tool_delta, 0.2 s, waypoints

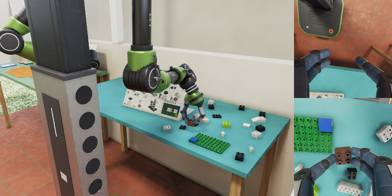R 205 508 1028, -4 100 3, -85 -5 52, 25, tips 0 -20 144, 12 22 146, -12 22 147. L -329 444 1173, 0 100 0, -78 0 62, 50, tips 0 34 145, 12 -33 146, -12 -33 146. Base. Camera 581, -1 35 94, 100 2 0

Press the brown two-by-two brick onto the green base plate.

R500458506501499516485t500529486i500475489m500473488 L500500500500500500501t500500500i500500500m500500500
